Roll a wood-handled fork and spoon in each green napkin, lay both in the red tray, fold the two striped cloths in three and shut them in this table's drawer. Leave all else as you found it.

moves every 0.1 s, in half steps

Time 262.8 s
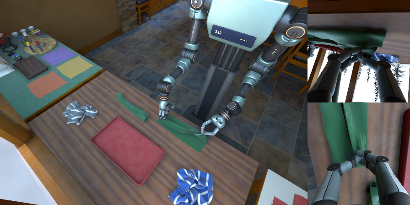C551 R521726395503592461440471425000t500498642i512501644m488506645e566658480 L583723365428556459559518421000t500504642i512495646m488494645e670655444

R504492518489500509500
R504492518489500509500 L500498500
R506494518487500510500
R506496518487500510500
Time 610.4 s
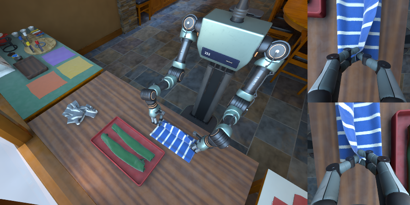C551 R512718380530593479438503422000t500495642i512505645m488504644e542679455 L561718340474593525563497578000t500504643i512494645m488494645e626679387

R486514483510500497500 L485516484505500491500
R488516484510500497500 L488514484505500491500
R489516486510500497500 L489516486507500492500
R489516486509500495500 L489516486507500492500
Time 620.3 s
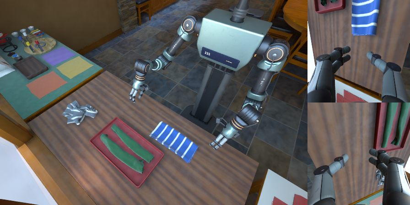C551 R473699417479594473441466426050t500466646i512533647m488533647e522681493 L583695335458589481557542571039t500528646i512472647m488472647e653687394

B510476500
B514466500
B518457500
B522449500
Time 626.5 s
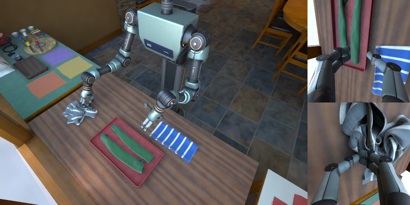C551 R375732427474591467443458429000t500492643i512508645m488507645e442685506 L493695360458589482557542571039t500528646i512472647m488472647e563687418

Ri500499500
Rt500504499i500496499m500497499
hold
Rt500508497i500493498m500493498
Rt500509496i500493497m500492497
Rt500514493i500489495m500488495
R502498503t500515492i500488495m500487495
Rt500515492i500487495
Rm500487494
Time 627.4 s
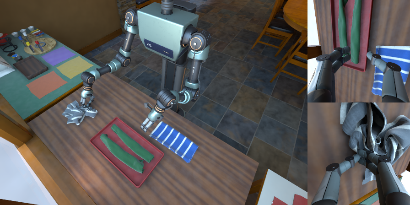C551 R375732427474591467443458429000t500494643i512506645m488505645e443685507 L493695360458589481557542571039t500528646i512472647m488472647e563687418

Rt500516491i500487494
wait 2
R501490502
R502482503
R504476505
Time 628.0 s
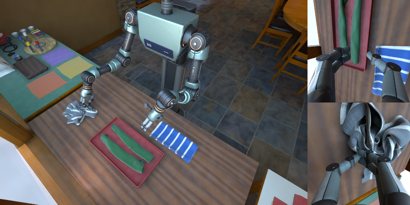C551 R376730427474591467443458429000t500494643i512506645m488505645e442685507 L493695360458589482557542571039t500528646i512472647m488472647e563687418

R504474505
R504472505
R504470505
R505468503497498500500
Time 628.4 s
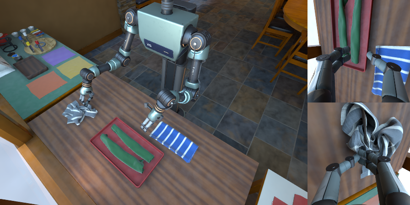C551 R376725428474591467443458429000t500494643i512506645m488505645e442685508 L493695360458589482557542571039t500528646i512472647m488472647e563687418

R505464503494498499500
R507462502492498499500
R508458501492498499500
R510456500493496498500
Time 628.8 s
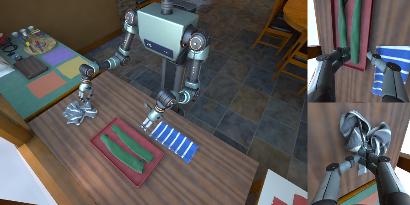C551 R378717428475589462444455431000t500494643i512506645m488505645e440684511 L493695360458589482557542571039t500528646i512472647m488472647e563687418

R510456500493496498500
R506470498
R504488499
hold
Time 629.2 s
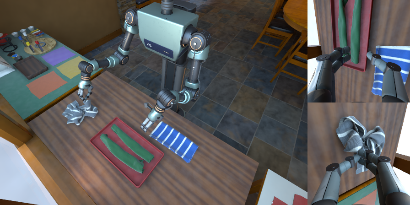C551 R379712428477588459445453431000t500494643i512506645m488505645e439684512 L493695360458589481557542571039t500528646i512472647m488472647e563687418

hold
R501498502
hold
R502494503498500501500
R508474504494498502500
R514450504488498502500
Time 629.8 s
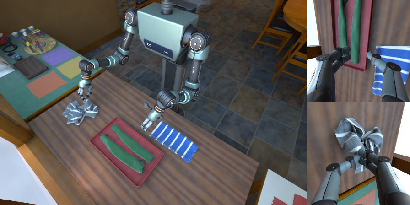C551 R379709428476587457446451432000t500494643i512506645m488505645e438684513 L493695360458589482557542571039t500528646i512472647m488472647e563687418

R518438504487496503500
R521438504487496503500
R520438502487496503500
R521438501487496503500
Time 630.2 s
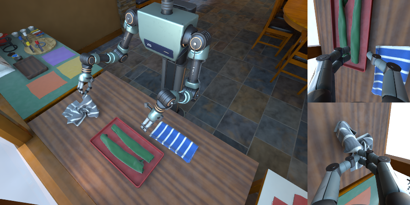C551 R383698428476583449448445435000t500494643i512506645m488505645e436683519 L493695360458589482557542571039t500528646i512472647m488472647e563687418

R521438501487496503500
R522442503486496501500
R524442501486494501500
R524444499488494502500
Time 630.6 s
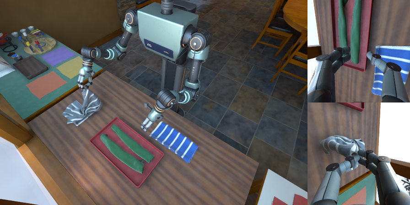C551 R388684428476576440452437439000t500494643i512506645m488505645e433681524 L493695360458589482557542571039t500528646i512472647m488472647e563687418

R526442497488494502500
R526442497488494502500
R528444496488494502500
R528444496487494500500
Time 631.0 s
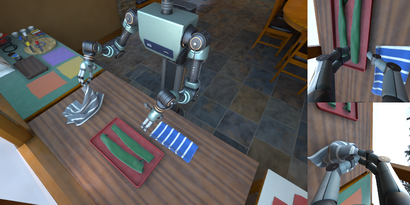C551 R393673427478571433455432443000t500494643i512506645m488505645e429678526 L493695360458589481557542571039t500528646i512472647m488472647e563687418

R529446495487494500500
R528450496490494500500
R520468497493496501500
hold
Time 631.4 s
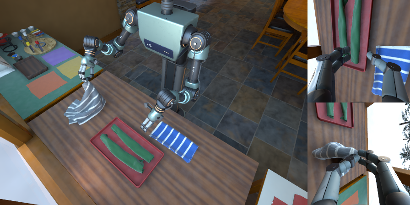C551 R397665426480566428457428446000t500494643i512506645m488505645e426677526 L493695360458589481557542571039t500528646i512472647m488472647e563687418

R503498500
hold
hold
hold
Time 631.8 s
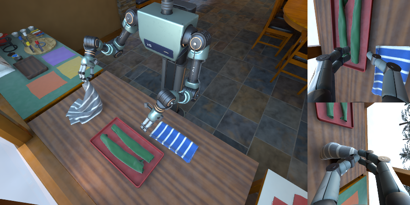C551 R397665426480566428456428446000t500494643i512506645m488505645e427677526 L493695360458589481557542571039t500528646i512472647m488472647e563687418

hold
hold
R501492502 L501494502
R501482502e500486497 L501484502e499484498
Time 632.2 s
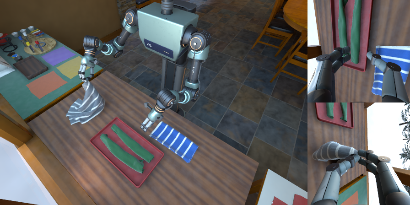C551 R397664425480566428456428446000t500494643i512506645m488505645e426676526 L493694360458589482557542571039t500528646i512472647m488472647e563687418

R501470502e502472499 L503470500e500470500
R502462503e504462499 L503460500e500460500
R502452503e499458496 L504452502e498458497
R502444503e497454492 L501444502e495454494
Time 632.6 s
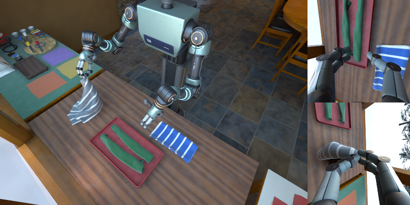C551 R397655426480566428457428446000t500494643i512506645m488505645e426669526 L493685360458589481557542571039t500528646i512472647m488472647e563680418

R501448502e497456492 L501448502e496456495
R501452502e499458496 L501452502e496456498
R501458502e503460498 L501458502e498458501
R501456502e503458498 L501458502e498456501
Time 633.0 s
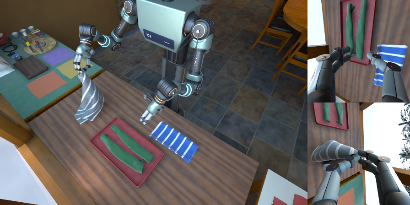C551 R397646426480567428456428446000t500494643i512506645m488505645e425660526 L493676360458589481557542571039t500528646i512472647m488472647e563671417

R501454502e502458496 L502456503e500456500
R502456503e502458496 L504458502e500458500
R502454503e500458497 L503456500e499458498
R501456502e503460498 L503458500e499456498
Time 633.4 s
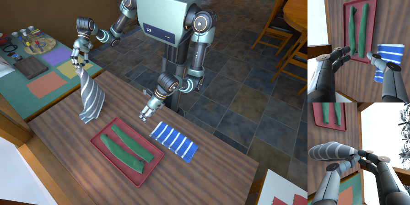C551 R397637426480566428456428446000t500494643i512506645m488505645e425651526 L493667360458589481557542571039t500528646i512472647m488472647e563662418

R501456502e502460496 L501456502e497456500
R503456500e503460498 L501456502e497456500
R504452502e502456496 L501452502e496454498
R502456503e503458498 L503456500e500456500
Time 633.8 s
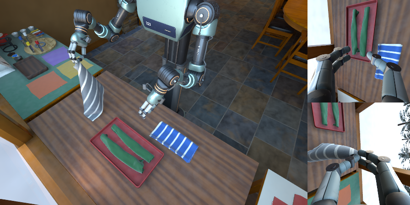C551 R397628426480566428456428446000t500494643i512506645m488505645e426642526 L493658360458589482557542571039t500528646i512472647m488472647e563653418

R501454502e500458497 L503454500e499456498
R501456502e500458497 L501456502e499458498
R501456502e502460496 L501456502e497458500
R502462503e504462499 L501462502e500460503
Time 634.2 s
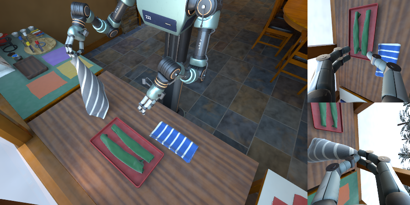C551 R397619425480566428456428446000t500494643i512506645m488505645e425633526 L493649360458589481557542571039t500528646i512472647m488472647e563644417

R502468503e508464501 L502468503e502460506
R502478503e508474501 L502480503e502470506
hold
L503496500
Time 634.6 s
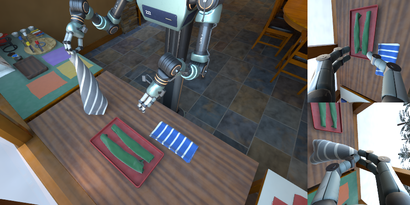C551 R397616426480566428456428446000t500494643i512506645m488505645e427628527 L493646360458589482557542571039t500528646i512472647m488472647e563639419

hold
hold
hold
hold
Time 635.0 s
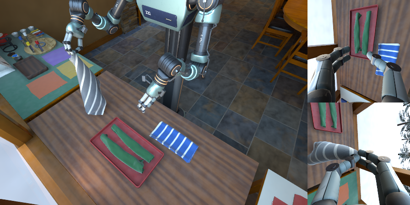C551 R397616426480566428456428446000t500494643i512506645m488505645e426628527 L493646360458589482557542571039t500528646i512472647m488472647e563639418

hold
hold
B498501500
B490501500
